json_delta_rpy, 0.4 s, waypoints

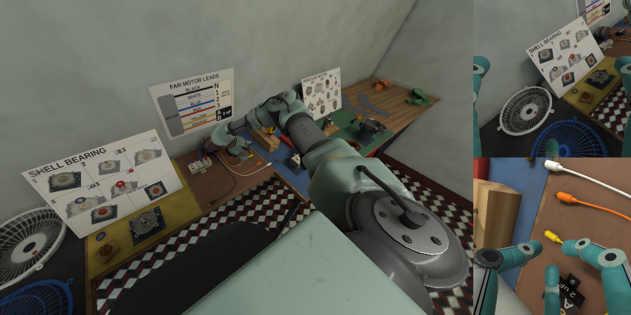R 556 -402 75, 3 -60 -80, 17 79 -59, 27, tips 0 -21 146, 19 10 147, -19 11 146. L 283 511 375, 80 -54 -25, -50 -84 21, 142, tips 0 82 147, 71 -41 147, -71 -41 147. Base. Head -33 48. Camera 91 -41 675, 57 -37 -74, -54 -84 0

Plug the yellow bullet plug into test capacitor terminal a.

{"right": {"position": {"x": 7.7, "y": -26.6, "z": -37.4}, "rotation": {"roll": -4.5, "pitch": 7.9, "yaw": 8.4}, "grip": 0.18, "thumb": {"thumb_x": 0.0, "thumb_y": 0.3, "thumb_z": 0.2}, "index": {"index_x": -0.6, "index_y": -0.5, "index_z": -0.8}, "middle": {"middle_x": 0.6, "middle_y": -0.4, "middle_z": 0.0}}, "left": {"position": {"x": -0.2, "y": -0.2, "z": 0.4}, "rotation": {"roll": 0.1, "pitch": -0.1, "yaw": 0.0}}, "base": {"forward": 0.0, "left": 0.1, "turn_left": 0.0}, "head": {"pan": 0.1, "tilt": 0.0}}
